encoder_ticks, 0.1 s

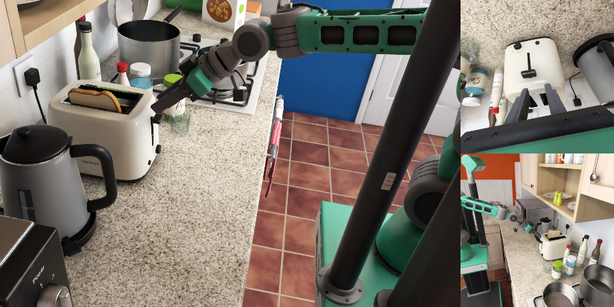R joints -70 -7 24 95 -13 22 -12, 200 587 200, 4 72 -69, -100 0 -6, 32. Torso joints 513. Camera -588 344 661, 81 7 -58, 16 -98 10
1256,1974,2316,3132,1896,2299,1916,32,513

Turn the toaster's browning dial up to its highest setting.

1257,1923,2344,3204,1942,2246,1847,32,513
